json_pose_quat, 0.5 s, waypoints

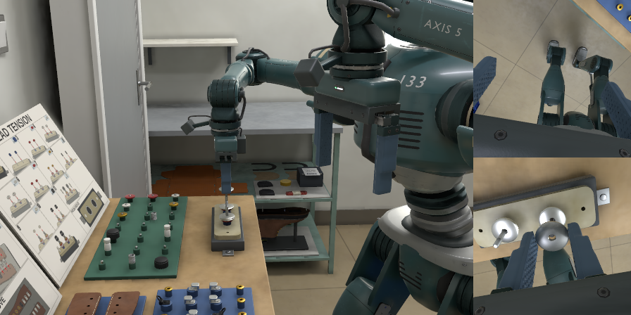R 302 -299 103, 0 0 -100, -40 -92 0, 33. L 359 211 300, 0 0 -100, 0 -100 0, 110. Base. Camera 772 729 518, -42 -86 -30, -90 44 -1
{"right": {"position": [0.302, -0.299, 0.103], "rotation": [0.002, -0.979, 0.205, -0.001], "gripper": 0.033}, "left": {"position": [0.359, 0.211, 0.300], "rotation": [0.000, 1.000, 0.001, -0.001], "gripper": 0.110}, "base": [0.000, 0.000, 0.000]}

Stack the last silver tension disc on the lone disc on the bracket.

{"right": {"position": [0.302, -0.299, 0.071], "gripper": 0.027}}
